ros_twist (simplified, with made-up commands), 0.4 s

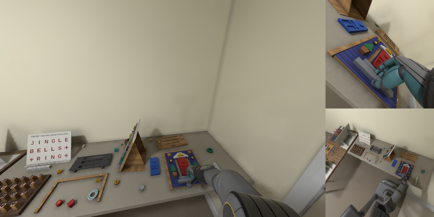R 413 -83 34, 4 1 -100, 100 1 4, 16, tips 13 25 104, 20 53 106, 5 54 105. Base. Camera 30 143 643, 91 -15 -39, -17 -99 0

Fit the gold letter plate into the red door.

twist: {linear: {x: -0.001, y: 0.000, z: 0.004}, angular: {x: 0.00, y: 0.00, z: 0.00}}
gripper: {position: 0.020}
thumb: {thumb_x: 0.000, thumb_y: 0.000, thumb_z: 0.000}
index: {index_x: -0.001, index_y: 0.004, index_z: 0.000}
middle: {middle_x: 0.000, middle_y: 0.000, middle_z: 0.000}
cmd_vel: {linear: {x: 0.000, y: 0.000}, angular: {z: 0.000}}
